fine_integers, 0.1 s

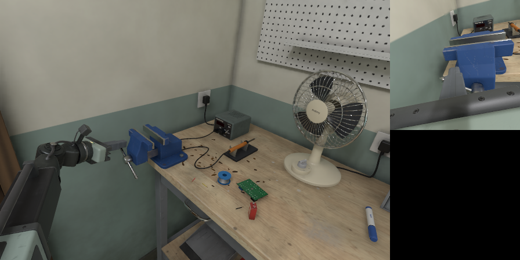R 565 683 92, 93 26 -28, 27 -96 0, 0. Camera 255 -33 550, 61 65 -46, 75 -66 6
56467,68330,9247,-23708,-3246,-17797,0

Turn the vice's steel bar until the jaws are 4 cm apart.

56356,70701,3774,-25293,-4613,-14663,0
